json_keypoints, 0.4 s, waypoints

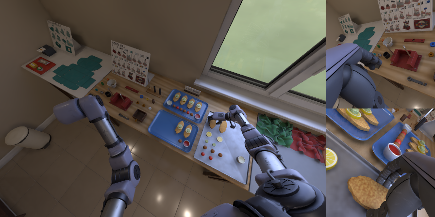R 356 -574 21, 0 1 -100, 75 66 0, 48, tips 15 14 124, 23 76 125, 5 76 125, -11 40 62, -27 37 56. L 608 166 390, 0 0 -100, -100 0 0, 96, tips 15 12 123, 26 -105 124, 5 -106 125, -16 -106 122, -40 -102 103. Base. Camera 219 -28 913, 44 -20 -88, -42 -91 0
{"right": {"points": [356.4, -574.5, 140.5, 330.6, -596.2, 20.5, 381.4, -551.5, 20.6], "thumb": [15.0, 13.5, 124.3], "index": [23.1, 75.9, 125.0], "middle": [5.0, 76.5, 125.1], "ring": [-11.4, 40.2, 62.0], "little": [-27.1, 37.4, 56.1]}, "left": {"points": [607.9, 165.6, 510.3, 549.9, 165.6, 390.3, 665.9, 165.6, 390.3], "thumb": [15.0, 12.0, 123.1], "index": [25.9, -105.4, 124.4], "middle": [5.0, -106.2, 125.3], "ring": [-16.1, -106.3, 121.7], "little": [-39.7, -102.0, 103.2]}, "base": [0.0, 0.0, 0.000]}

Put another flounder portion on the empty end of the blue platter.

{"right": {"points": [357.8, -573.9, 154.0, 337.6, -590.7, 33.9, 377.4, -555.7, 34.0], "thumb": [15.2, 19.7, 123.6], "index": [23.1, 72.9, 124.5], "middle": [5.0, 73.5, 124.4], "ring": [-11.4, 41.2, 59.6], "little": [-27.1, 38.0, 54.7]}, "left": {"points": [607.9, 165.5, 510.3, 550.0, 165.5, 390.3, 666.0, 165.5, 390.3]}, "base": [0.4, 0.3, 0.000]}
